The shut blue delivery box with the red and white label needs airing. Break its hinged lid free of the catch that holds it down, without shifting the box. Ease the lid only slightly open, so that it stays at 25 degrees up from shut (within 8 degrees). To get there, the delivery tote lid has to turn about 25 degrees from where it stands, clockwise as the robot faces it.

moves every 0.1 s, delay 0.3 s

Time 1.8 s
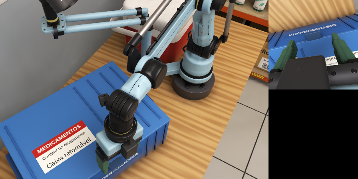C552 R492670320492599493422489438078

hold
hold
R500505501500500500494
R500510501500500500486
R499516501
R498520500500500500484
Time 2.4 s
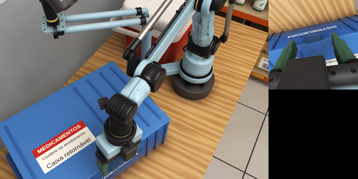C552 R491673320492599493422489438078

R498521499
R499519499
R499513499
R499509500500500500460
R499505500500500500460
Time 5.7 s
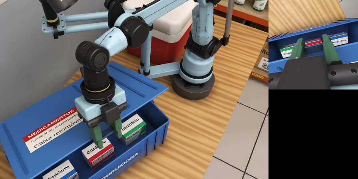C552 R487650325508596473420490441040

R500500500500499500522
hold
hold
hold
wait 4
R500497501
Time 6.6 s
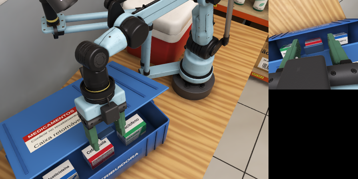C552 R487650325508596473420490441062

R499490503
R499479506500500500508
R498467509
R497459512500500500514
R496455513
R497461511
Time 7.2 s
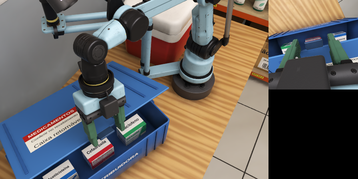C552 R486643327508596473420490440062

R498471508
R499484504
hold
hold
hold
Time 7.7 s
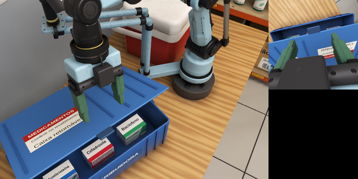C552 R485627331508596473420490440076

hold
hold
hold
hold
hold
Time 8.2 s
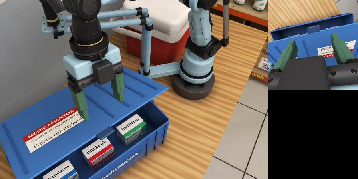C552 R485627331508596473420490440076

hold
hold
hold
hold
hold
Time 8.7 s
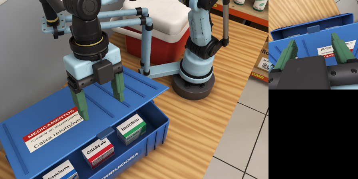C552 R485627331508596473420490440076

done
